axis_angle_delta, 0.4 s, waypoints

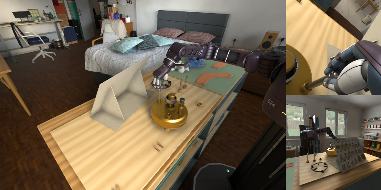R 529 -231 189, 4 0 -100, 87 50 3, 3, tips 13 31 104, 20 47 105, 5 48 105, -9 35 47, -18 35 43. Base. Camera 627 379 573, -1 -82 -58, -100 2 -1

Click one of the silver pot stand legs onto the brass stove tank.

position: -0.1 -0.1 -0.3; rotation: 0.47 -0.87 0.14 0.1; gripper: 0.0; thumb: 0.2 1.6 -0.6; index: -0.2 -0.9 -0.3; middle: -0.1 -0.8 -0.4; ring: 0.0 0.0 0.0; little: 0.1 -0.1 0.1
base: 0.0 0.0 0.0
